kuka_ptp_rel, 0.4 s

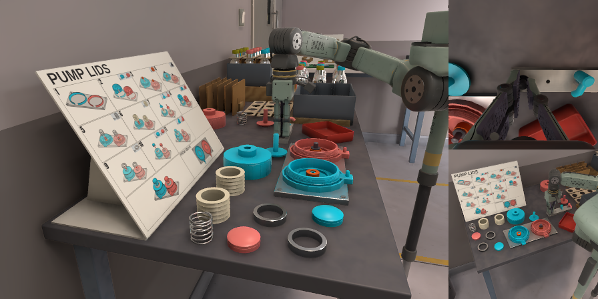R joints 81 98 -74 127 106 -98 63, 576 -106 37, 0 0 -100, -27 -96 0, 10. Torso joints 570. Base. Camera 712 797 315, 4 -94 -35, -100 -3 -2

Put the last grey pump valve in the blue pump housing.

PTP_REL {A1 -2.97, A2 4.12, A3 4.33, A4 -0.83, A5 5.84, A6 -0.92, A7 3.78}
GRIP(8.1)
